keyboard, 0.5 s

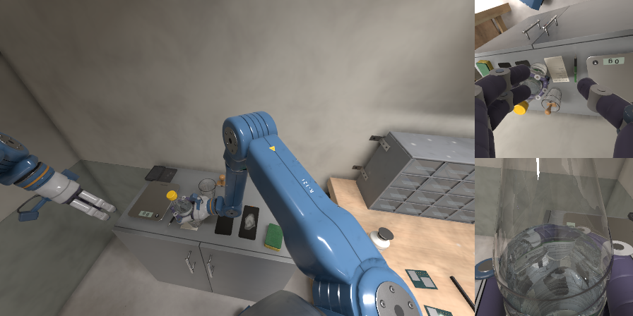R -234 599 385, -95 29 7, 4 -11 99, 0, tips 0 -4 139, 12 5 142, -12 5 141. L -372 432 282, 37 92 11, -84 28 47, 47, tips 0 33 145, 12 -32 147, -12 -32 147. Camera 743, 1 65 76, 100 -1 0

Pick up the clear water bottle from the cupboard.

R> a83 r3 s72 k5 q17 l5
